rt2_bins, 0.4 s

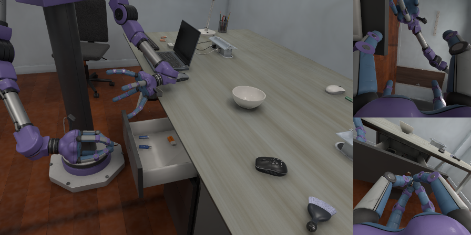R 585 -398 107, 78 61 -14, 53 -76 -37, 0, tips 0 -12 174, 16 -2 176, 7 3 174, -6 8 176. L 472 -167 201, -48 -87 -13, 62 -45 64, 195, tips 0 110 179, 108 -1 179, 0 -110 179, -110 0 179. Camera 1118 -981 756, -34 76 -55, 90 43 5

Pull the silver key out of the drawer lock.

0 127 128 134 122 125 137 255 128 128 128 128 128 128 128 128 128 128 128 128 131 131 138 127 131 125 0 128 128 128 129 129 128 128 128 128 128 128 128
